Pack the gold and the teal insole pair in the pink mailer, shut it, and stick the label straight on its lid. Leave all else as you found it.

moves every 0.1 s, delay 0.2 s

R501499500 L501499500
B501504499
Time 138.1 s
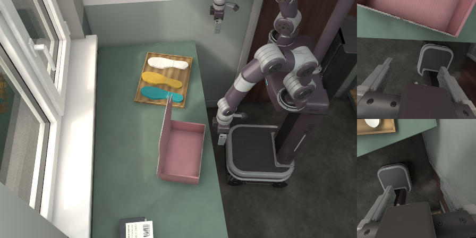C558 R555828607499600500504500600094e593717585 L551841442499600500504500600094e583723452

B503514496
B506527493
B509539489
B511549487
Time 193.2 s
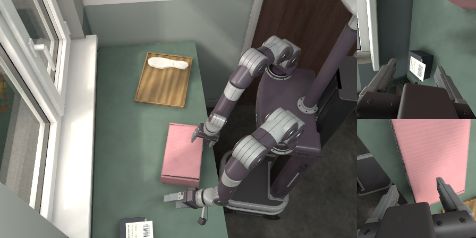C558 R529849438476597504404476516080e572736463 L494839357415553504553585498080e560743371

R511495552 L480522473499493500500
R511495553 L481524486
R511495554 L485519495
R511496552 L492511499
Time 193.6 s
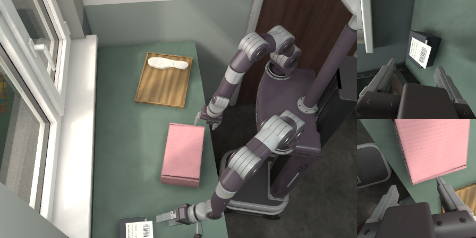C558 R534847460476597503404476516080e573729476 L486846341416553493553585505080e557753366

R511496548 L497504501
R510496543 L500500501
R507497531
R504498519
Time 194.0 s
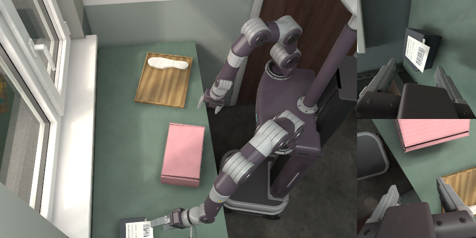C558 R539845484476597503404476516080e578725493 L481852339416553492553585505080e554760366

R502499509
hold
R501499502500500500500
hold
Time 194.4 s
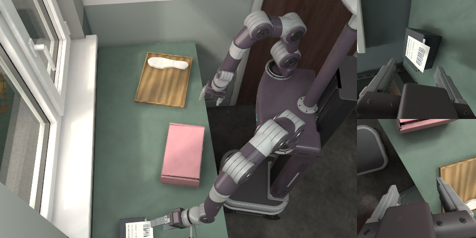C558 R540845491476597504404476516080e579725496 L481852339416553492553585505080e554760366

hold
hold
hold
R500500500
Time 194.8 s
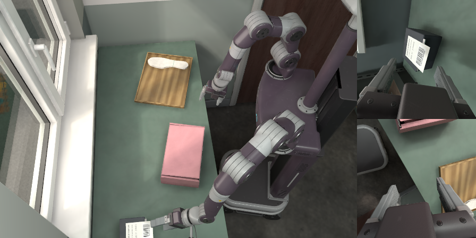C558 R540845492476597504404476516080e579724497 L481852339416553492553585505080e554760366

hold
hold
hold
L497501500
L493505499
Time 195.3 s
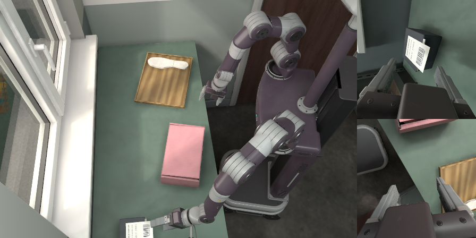C558 R540845491476597504404476516080e579725496 L481852339416553492553585505080e554760366

L488509499
L485510498
L485509498
L487507499
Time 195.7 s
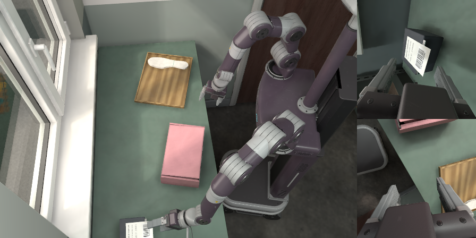C558 R540845491476597504404476516080e579725496 L477856338416553492553585505080e552764366

L490505500
L493504500
L496502500
hold
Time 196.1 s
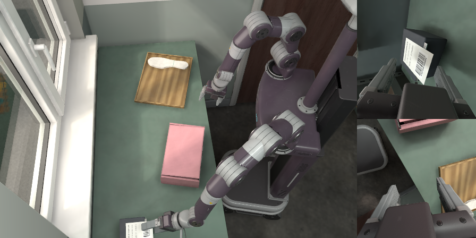C558 R540845491476597504404476516080e579725496 L471859338416553492553585505080e549770367

hold
L502498501500500500460
L502498501500500500460
L501498501500500501460
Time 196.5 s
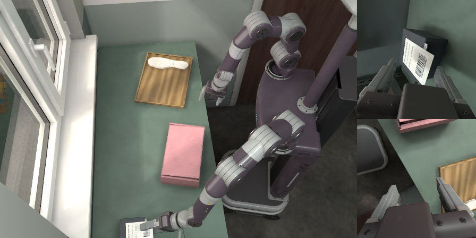C558 R540845491476597504404476516080e579725496 L470860338416553492553585505071e549771367

L499497500500500501460
R500500501
hold
hold
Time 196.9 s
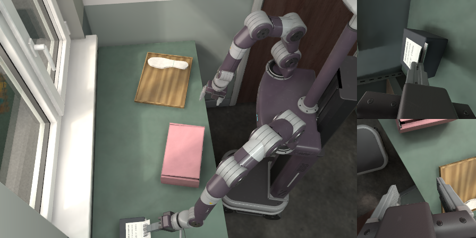C558 R540845492476597504404476516080e579725496 L471860338416553492553584506000e549771367

hold
hold
hold
hold
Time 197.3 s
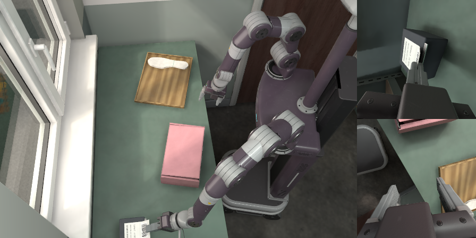C558 R540845492476597504404476516080e579725497 L470860338416553492553585506000e549771367

L502493501
L503485501
L504475501
L505469501
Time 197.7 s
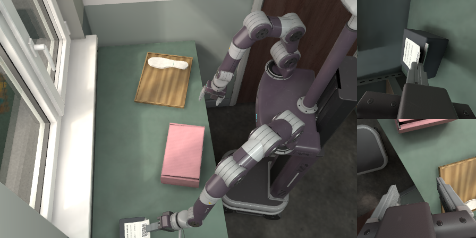C558 R539845491476597504404476516080e579725497 L470858337416553492553585506000e549771367

L504466502
L504466503
L506469508500501500500
L510473517
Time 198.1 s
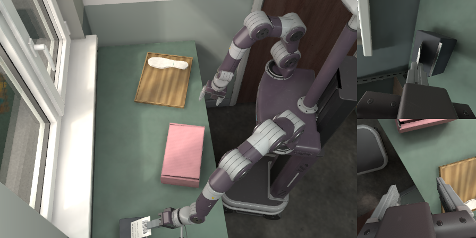C558 R540845492476597504404476516080e578725496 L472844338416553492553585506000e551756368

L515481531500503500500
L519489542500504500500
L521496549500504500500e500483517
L521500551500504500500
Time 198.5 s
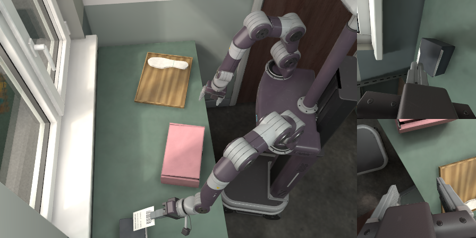C558 R540845491476597504404476516080e578725496 L477836347416553494553585504000e554747372

L521501551500504501500
L522502552500504501500
L522501552500505500500
L522500552500505500500
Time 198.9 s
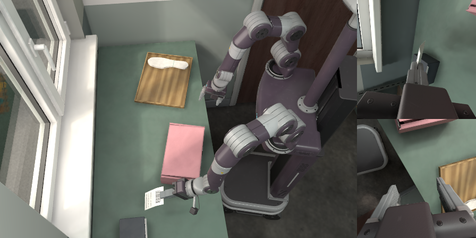C558 R540845492476597504404476516080e578725496 L486836369415553497553585501000e554741381

L522500551501504500500
L522501552501504500500
L522501551500504500500
L522501551500504500500
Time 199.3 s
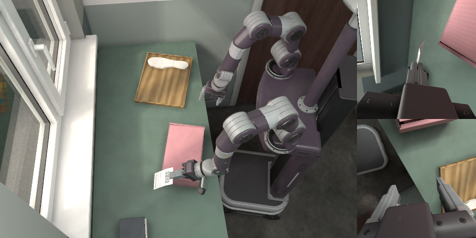C558 R540845492476597504404476516080e578725496 L495837390415553502553585499000e553738391

L522501551500504501500
L522501550500504501500
L521500547500504500500
L518500541500504500500
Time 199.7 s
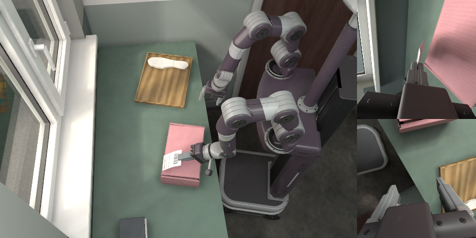C558 R540845492476597504404476516080e578725496 L505838415415553507553585495000e552739411

L513500529
L508500518501502500500
L504500508
hold
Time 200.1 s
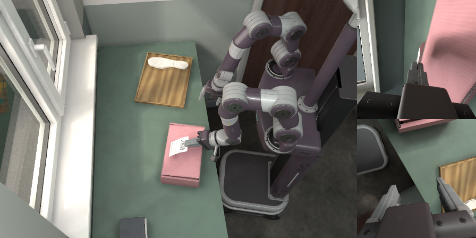C558 R540845492476597504404476516080e578725496 L511838428416553510553585493000e553739422

hold
hold
Re501500500 L501505501e493507503
L502511502
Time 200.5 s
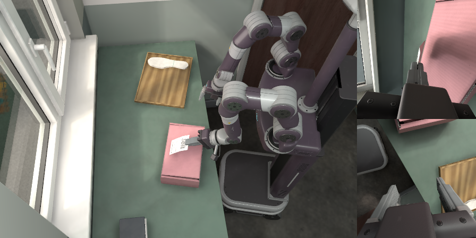C558 R540845492476597504404476516080e578725496 L511838429416553511553585493000e553739424

L504515502
L507517502
L510517500
L512517499
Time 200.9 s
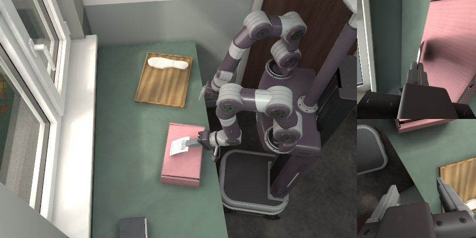C558 R540845492476597504404476516080e579725496 L512844430416553511553585493000e550744425

L512518499
L509518499
L506516499
L505512499500500500513
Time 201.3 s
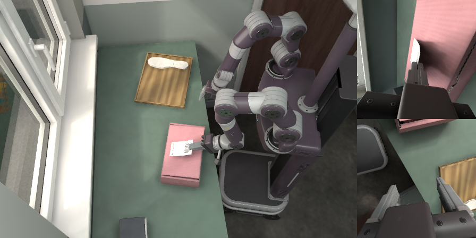C558 R540845492476597504404476516080e579725496 L516852430416553511553585493000e548754427

L504506500
hold
hold
L502500500
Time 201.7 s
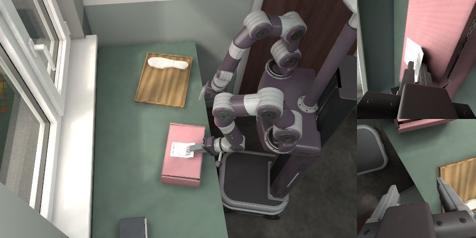C558 R540845492476597504404476516080e579725496 L517856429416553511552585494013e547760427

L505498499499500499500
L511494499499500497500
L518489498499500495500
L522486498499500493500
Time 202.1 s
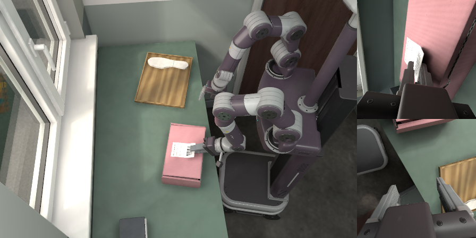C558 R540845492476597504404476516080e579725496 L519855429417554511554584493013e548759427

L519487498499500493500
L513490499500500494500
L506495499500500497500
hold
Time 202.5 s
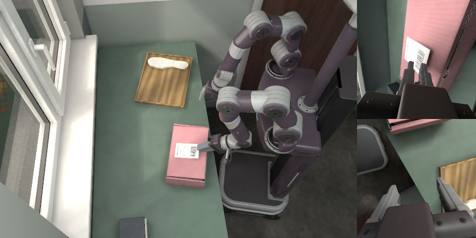C558 R540845492476597504404476516080e579725496 L527850428423562510562578492013e550750427

hold
hold
L499501501500500500487
L496505501500500499500
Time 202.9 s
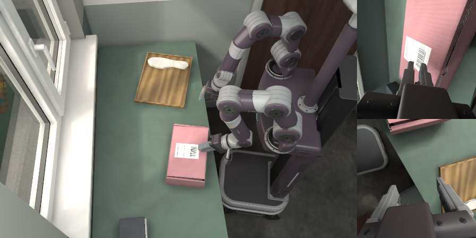C558 R540845492476597504404476516080e579725496 L527850428423563510562578492013e550749427

L491509501500499498500
L486512502499499497500
L487513502499499497500
L490511501500499498500
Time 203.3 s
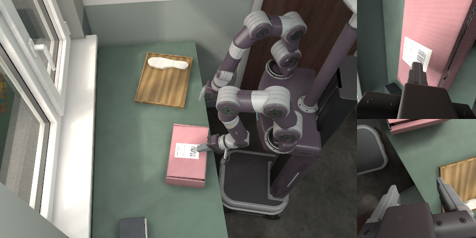C558 R540845492476597504404476516080e579725496 L523854429425565509565576492000e549751427

L494512500
L498514500500500499500
L501510500
L502508500
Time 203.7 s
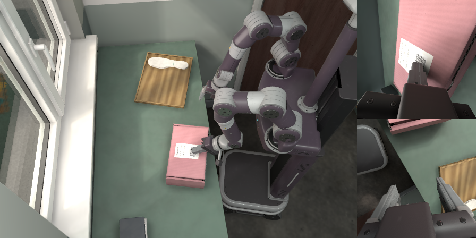C558 R540845492476597504404476516080e579725496 L519858429425566509565575493000e547753427

L500502500
L497496501
L483495502
L471498503
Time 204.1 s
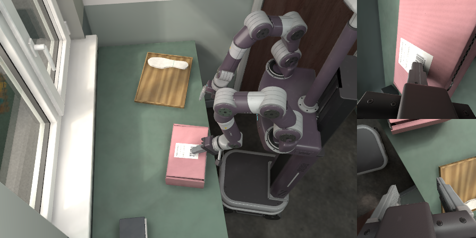C558 R540845492476597504404476516080e579725496 L519858429426566508566575493000e547754427

L480505503
L493509502
L500507500
L502506500
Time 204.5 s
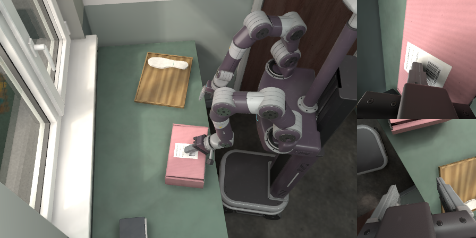C558 R540845492476597504404476516080e579725496 L510859430426566508566575493000e545752427

L500500500
L497494500
L483493502
L473497503
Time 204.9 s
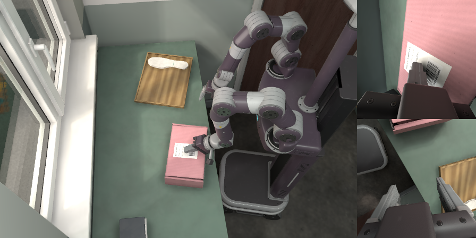C558 R540845492476597504404476516080e579725496 L509858430426567508566574493000e546751427

L480505503
L493510501
L500507500
hold
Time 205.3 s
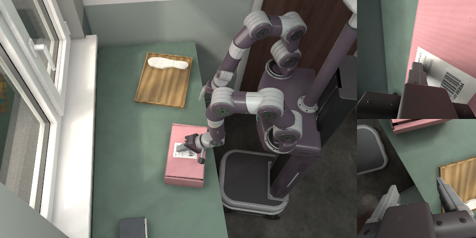C558 R540845492476597504404476516080e579725496 L501859431426567509567574493000e544751426

hold
hold
L503498500
L503490500
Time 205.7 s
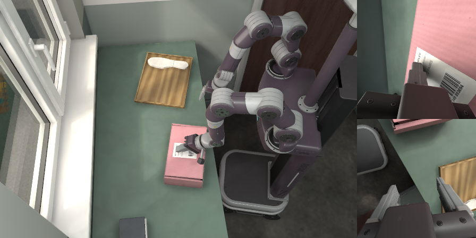C558 R540845492476597504404476516080e579725496 L500859431425566509566575493000e544752426

L504475500
L510463499500500500540
L523461498500500500540
L535465497500500500540
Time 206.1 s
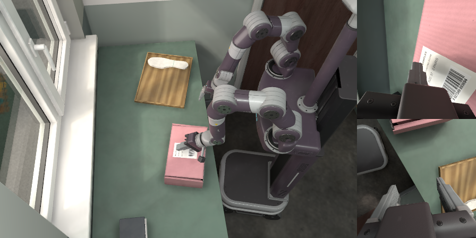C558 R540845492476597504404476516080e579725496 L502850431426567509567574493010e548742426

L540472496500500500540
L538478495500500500530
L528485497
L518491498
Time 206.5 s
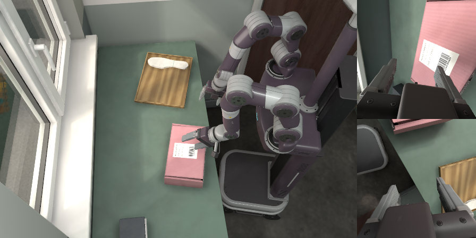C558 R540845492476597504404476516080e578725496 L518838429426567509567574493080e558730425

L509495499
hold
hold
hold
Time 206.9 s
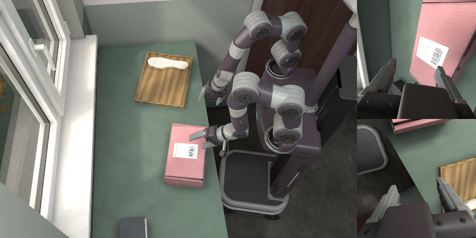C558 R540845492476597504404476516080e578725496 L522835429426567509567574493080e560728425

hold
L499501495500503501460
L496503489500506501460
L491506479501511501460
R500500499 L487509471501516501460
R497504497496499499500 L485509465501519501500
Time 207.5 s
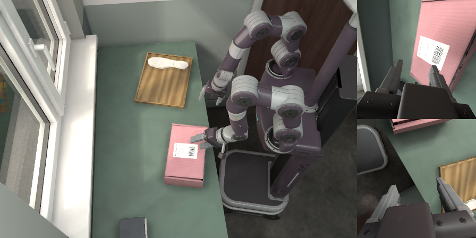C558 R540845492476597504404476516080e579725496 L521836426426567512566575490041e559729420

R492509494492499498500 L486509464502519501500
R486515492487498497500 L486510465501519502500
R481520489483497497500 L486510465501519502500
R479521488481497497500 L486510465501520501500
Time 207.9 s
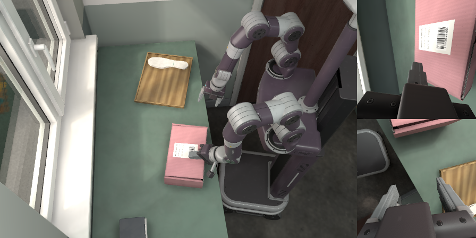C558 R538847490478597498404478516080e575726497 L515840412431565531560576474000e556734394

R480521488481497497500 L487510465501520501500
R480520488481496497500 L489511467500519501500
R480520488480496497500 L491513470500518501500
R481520488480497496500 L493520478500517501500
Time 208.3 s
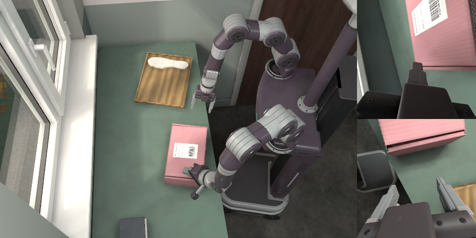C558 R528858484485594469402489516080e555739505 L507846394444563553547578458000e555744373

R482520488481497496500 L496527487500515501500
R485521486486498498500 L499534498500512501500
R489521484491499499500 L502536506500508501500
R494518483495500500500 L503531508500506501500
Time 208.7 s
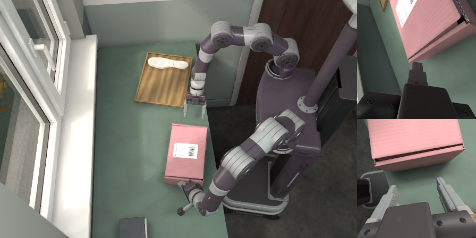C558 R519867479493582444401499512080e546756511 L504856385458562566535578448000e551760366

R498515485 L503524508500505501500
R500509489 L503514507
R499503493 L502506506
R500500495 L502501506499500500500
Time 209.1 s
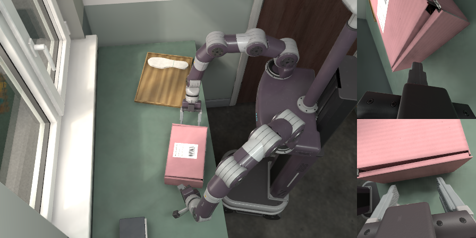C558 R517875472494579439401501511080e544764508 L505870388464561570529579446000e549772366

R500500495 L502499507
R500499495 L501498507
R500499496 L501499506
R501499496
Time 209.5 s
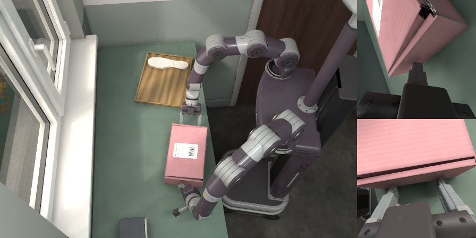C558 R517875469493579439401500511080e544765506 L505870390464562570529579445000e548772367

L503499505501501500500
hold
hold
R500495497 L502499505
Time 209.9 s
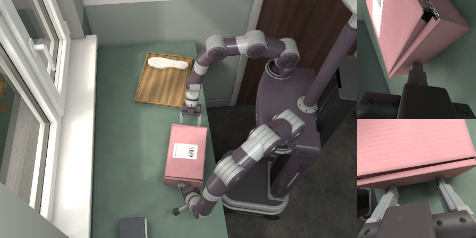C558 R517875469493579439401500512080e544765506 L505870390463562569529578445000e548771367

R500490496 L502499504
R501484494500499500500 L502499502502500501500
R500478493501499500500 L501499501503500501500
R500472491501500500500 L501500500503501501500
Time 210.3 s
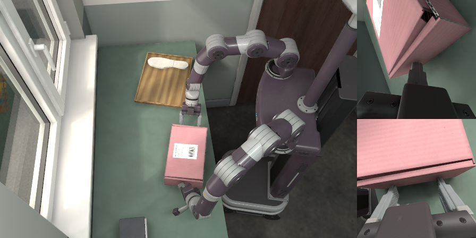C558 R516874469493579439401500512080e544763505 L505870390463562569529578445000e548771367

R500469488501500500500 L501500499503501501500
R500468486501499500500 L502500499503500501500
R500467486501499500500 L501501497503500501500
R499467487501500499500 L500500494503500501500
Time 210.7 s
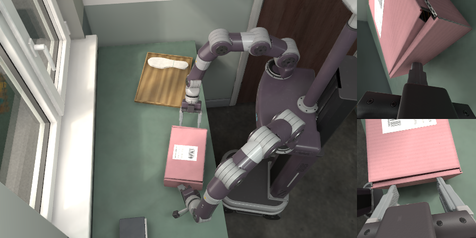C558 R516863466493581442401500512080e547752502 L505870389463559571527581447000e549774366

R499470487502500499500 L500500495502500501500
R499474487 L500501496502500501500
R500479488501499500500 L500501496502500501500
R500485491 L500500497
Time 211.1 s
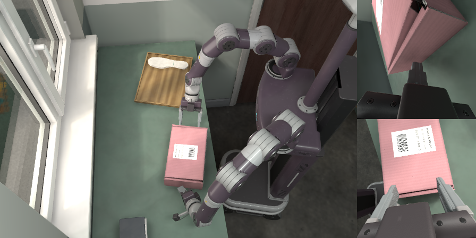C558 R515849459494583444401500512080e552741498 L505871386462556574526583451000e550777364

R500490495 L501500499500500501500
R501495498500500500500
R501498500
hold
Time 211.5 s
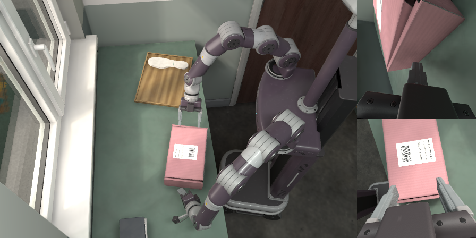C558 R515842455494583445401500511080e555735495 L504872385462554575525584452000e551780363

R501499501
R502500502
R502502506499500500500
R503506512
R504513522497501500500
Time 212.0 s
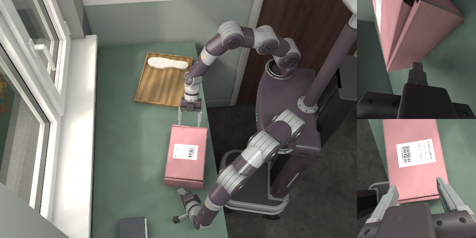C558 R515842455494583445401500511080e555735495 L504872385461554575525584452000e551780363

R506519531496501501500
R506526533495500501500
R505531529496500501500 L501499501
R504535516498501500500 L501503502499500499500
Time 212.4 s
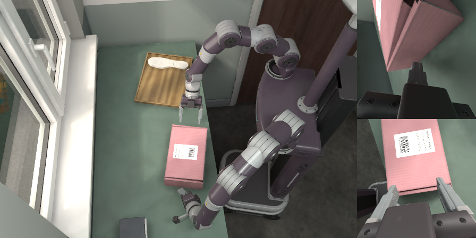C558 R516848463493581442401500512080e552740501 L504872385461554575525584452000e551780363

R503536504 L502508502497500499500
R502532498 L502510503496500498500
R501525497 L503511504495500498500
R500515496 L503509505496501498500
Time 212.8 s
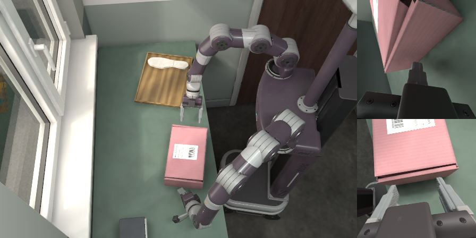C558 R517865471493579439401501512080e546756507 L505875385462557573526583450000e550781364

R500506496 L502505506497501498500
R500501495 L502502506498500499500
R501499494 L502500507
R501499494 L502499507
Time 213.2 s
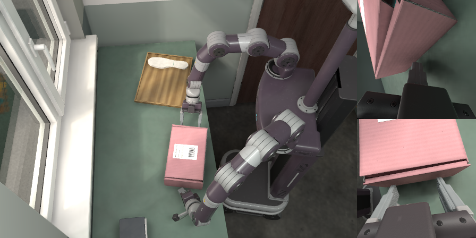C558 R517871469493579439401501512080e545760506 L505878387465561571528579446000e549781365

R500499495 L502499506
R500496495 L502499506
R500494495
R501492495 L502499505
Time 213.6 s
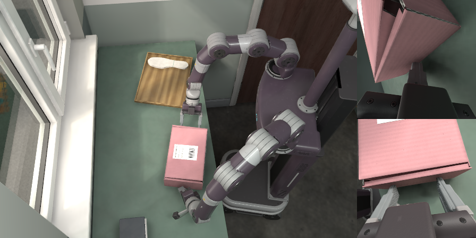C558 R517871467493579440401500512080e545760504 L505879389464562570528578445000e548780366

R500490495 L502500505502501500500
R500491495
R501493495
R500495495
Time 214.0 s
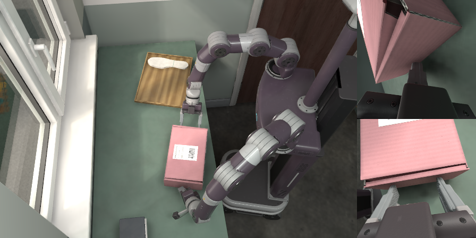C558 R517867467493580440401500513080e546757504 L505878389464562570528579445000e549780366

L503499506501500500500
hold
R501499497 L502500506
L502500506
